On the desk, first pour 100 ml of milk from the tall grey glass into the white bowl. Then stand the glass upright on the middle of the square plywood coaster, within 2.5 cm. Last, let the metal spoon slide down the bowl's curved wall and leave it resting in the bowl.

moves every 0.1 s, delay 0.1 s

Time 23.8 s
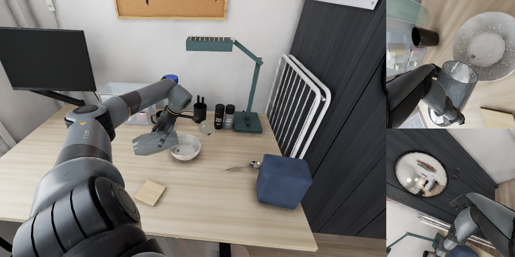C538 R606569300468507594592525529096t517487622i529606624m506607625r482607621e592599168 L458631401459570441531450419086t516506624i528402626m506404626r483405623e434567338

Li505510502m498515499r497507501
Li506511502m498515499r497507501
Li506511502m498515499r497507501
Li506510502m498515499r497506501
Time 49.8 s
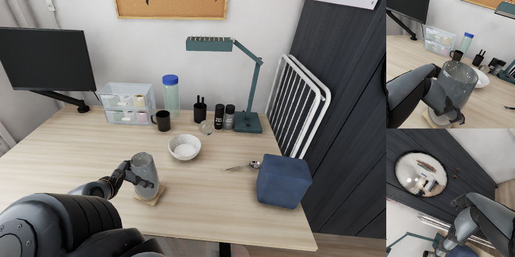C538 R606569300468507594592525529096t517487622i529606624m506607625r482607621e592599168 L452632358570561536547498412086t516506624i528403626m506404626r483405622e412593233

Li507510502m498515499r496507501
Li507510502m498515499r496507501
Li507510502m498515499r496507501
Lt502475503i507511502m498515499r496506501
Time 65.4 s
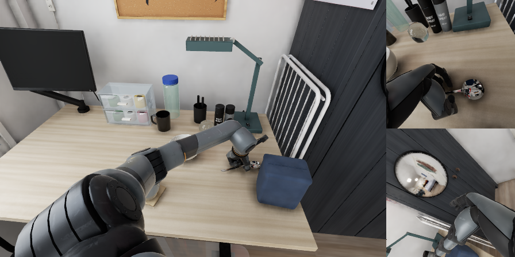C538 R606569300468507594592525530096t517487622i529606624m506607625r482607621e592599168 L548660392536592485542470414009t517471608i526436609m506456575r487460567e464597334

L501503499506500501500e498496503
hold
L500502500
Lt500498500i500502500
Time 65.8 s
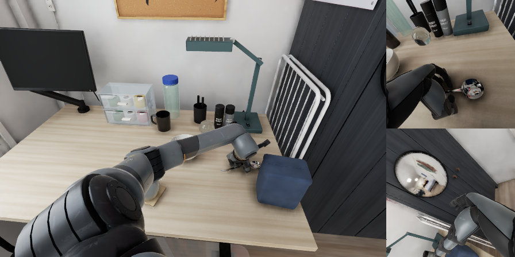C538 R606569300468507594592525529096t517487622i529606624m506607625r482607621e592599168 L548660392535593492542477412008t517471608i525437609m506456575r487460567e463596335

Lt500499499r500500499
Lt501496498i500504498m500500497r500500497
Lt501496498i500504498
Lt500498499i500502499m500500497r500500497
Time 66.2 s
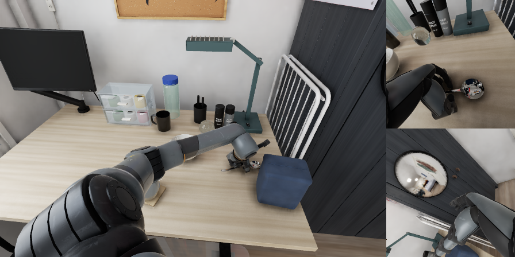C538 R606569300468507594592525529096t517487622i529606624m506607625r482607621e592599168 L548660392535593492542477412004t518469607i525440608m506456573r487460565e463596334

Lt500498500i500502500m500500497r500500497
Lt499501502i500500502m500500503r500500503
Lt500497502i500503502
Lt500496501i500503501m500500504
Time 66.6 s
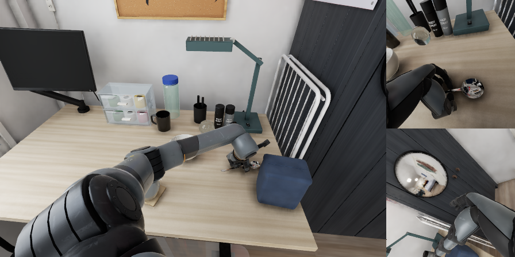C538 R606569300468507594592525529096t517487622i529606624m506607625r482607621e592599168 L548660392535593492542477413002t518467607i525442608m506456572r487460565e463596334

Lt500495500i500505500
Lt499496500i499505500
Lt500496500i500505500
Lt500501499i500501499
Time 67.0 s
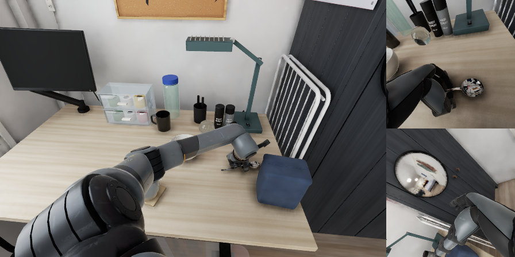C538 R606569300468507594592525529096t517487622i529606624m506607625r482607621e592599168 L548660392535593492542477413000t517462608i524447609m506456575r487460567e463596334

Lt501499498i500502498m500500499r500500499
Lt501497497i500503497m500500497r500500497
L500499500m500500497
L500497500t501496499m500500497r500500497
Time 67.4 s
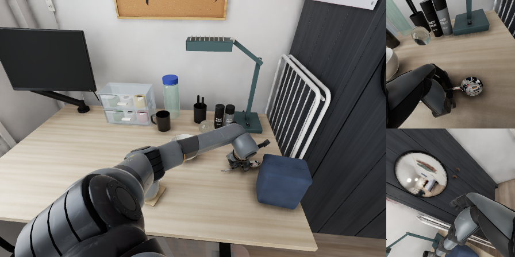C538 R606569300468507594592525529096t517487622i529606624m506607625r482607621e592599168 L548660392535593492542477413000t518462606i524449608m506456573r487460565e463596334

L500494500i500503499m500500497r500500497
L500491500m500500497r500500497
L500487500t500497499m500500497r500500497
L500484500m500500497r500500497
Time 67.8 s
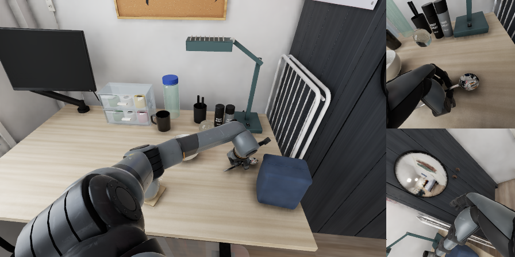C538 R606569300468507594592525529096t517487622i529606624m506607625r482607621e592599168 L548657392535593492542477413000t518461607i524449608m506456569r487460561e462595335

L499484500i500503498m500500497
L500486500m500500497r500499498
L500493500t501498500i500502499m500499498
Lt500499500i500501500m500500501r500499500
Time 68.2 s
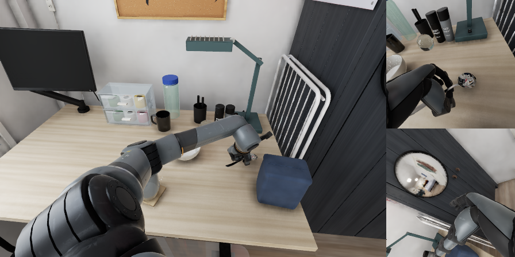C538 R606569300468507594592525530096t517487622i529606624m506607625r482607621e592599168 L548651392535593492542477413000t517460607i524449608m506456565r487459558e461593336

L500501500m500500502r500499502
Li500502499m500500503
Lm500500502r500500502
hold
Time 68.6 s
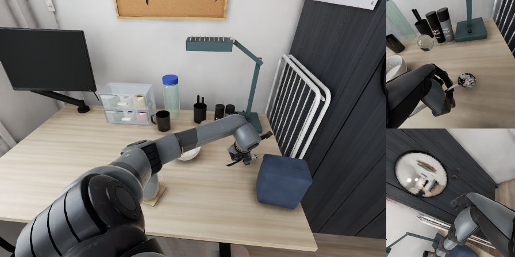C538 R606569300468507594592525529096t517487622i529606624m506607625r482607621e592599168 L548651392535593492542477413000t517461607i524449609m506456567r487458559e461592336

Lm500500501r500501501
L501500500
hold
hold
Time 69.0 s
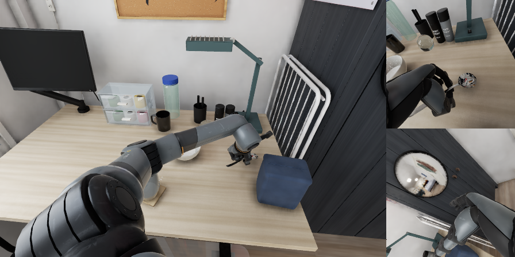C538 R606569300468507594592525529096t517487622i529606624m506607625r482607621e592599168 L548650392535593492542477413000t517461607i524449609m506456568r487459561e461592337

hold
hold
hold
hold
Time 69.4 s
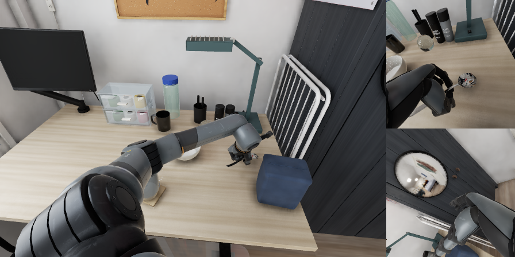C538 R606569300468507594592525529096t517487622i529606624m506607625r482607621e592599168 L548650392535593492542477413000t517461607i524449609m506456568r487459561e461592337

hold
hold
hold
hold
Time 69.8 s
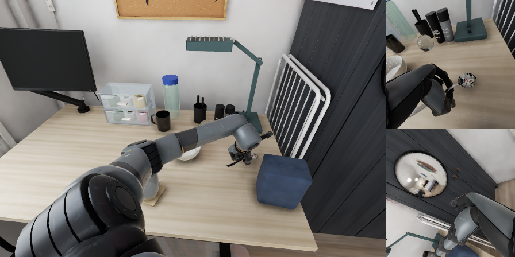C538 R606569300468507594592525529096t517487622i529606624m506607625r482607621e592599168 L548650392535593492542477413000t517461607i524449609m506456568r487459561e461592337

hold
hold
hold
hold
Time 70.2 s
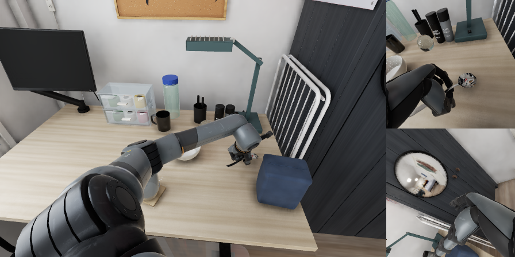C538 R606569300468507594592525529096t517487622i529606624m506607625r482607621e592599168 L548650392535593492542477413000t517461607i524449609m506456568r487459561e461592337

hold
hold
hold
hold
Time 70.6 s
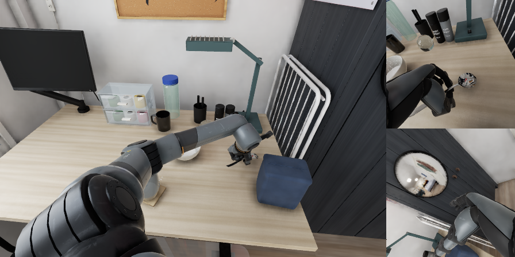C538 R606569300468507594592525529096t517487622i529606624m506607625r482607621e592599168 L548650392535593492542477413000t517461607i524449609m506456568r487459561e461592337

hold
hold
hold
hold
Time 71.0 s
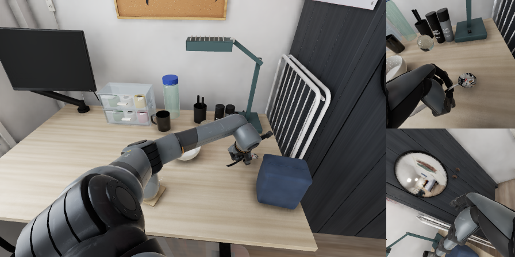C538 R606569300468507594592525529096t517487622i529606624m506607625r482607621e592599168 L548650392535593492542477413000t517461607i524449609m506456568r487459561e461592337

hold
hold
hold
hold
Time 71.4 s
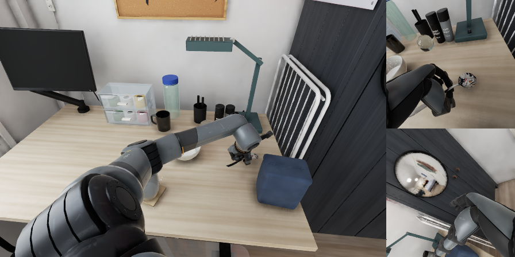C538 R606569300468507594592525529096t517487622i529606624m506607625r482607621e592599168 L548650392535593492542477413000t517461607i524449609m506456568r487459561e461592337

hold
hold
hold
hold
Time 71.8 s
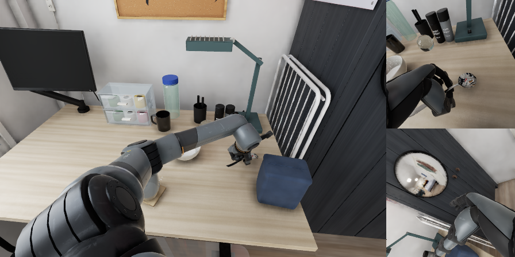C538 R606569300468507594592525529096t517487622i529606624m506607625r482607621e592599168 L548650392535593492542477413000t517461607i524449609m506456568r487459561e461592337

hold
hold
hold
hold
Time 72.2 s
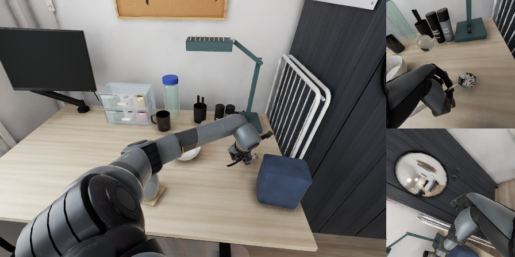C538 R606569300468507594592525529096t517487622i529606624m506607625r482607621e592599168 L548650392535593492542477413000t517461607i524449609m506456568r487459561e461592337

L499500500
L497499500
L494496500500500501500
L488491500500499501500
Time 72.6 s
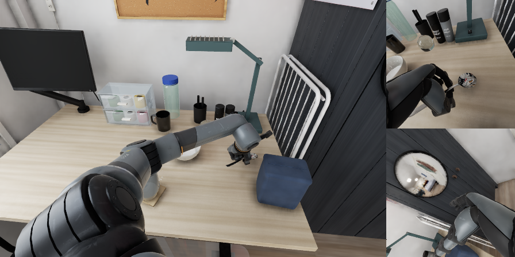C538 R606569300468507594592525529096t517487622i529606624m506607625r482607621e592599168 L548650392535593492542477412000t517461607i524449609m506456568r487459561e460592337

L482486501500499501500
L475482501499499502500
L469477502499498503500
L463476502499498503500e471486501
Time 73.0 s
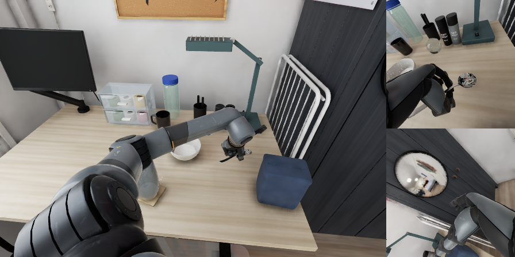C538 R606569300468507594592525530096t517487622i529606624m506607625r482607621e592599168 L539643392532594492544477413000t517461607i524449609m506456568r487459561e454589337

L459477502499497504500t501498499e469485499
L455480502498497504500i500503498e468482497
L453484503498497505500t501497499m500500499r500499499
L451490503498496506500i500504498m500500498r500499498
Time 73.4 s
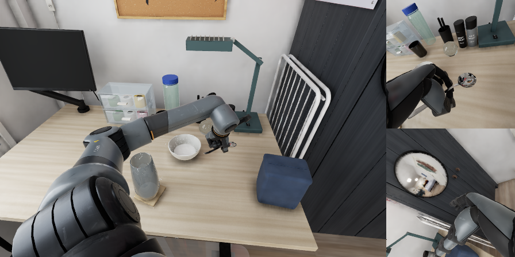C538 R606569300468507594592525530096t517487622i529606624m506607625r482607621e592599168 L521633393528596492549479416000t517461607i524449609m506456568r487459561e441582337

L451494503498496506500t501496498m500500497r500499498
L451497503498496506500m500500497r500499498
L451499503498495506500r500499498e474479490
L451500503498495506500t501497499i500503498r500500499e476480489
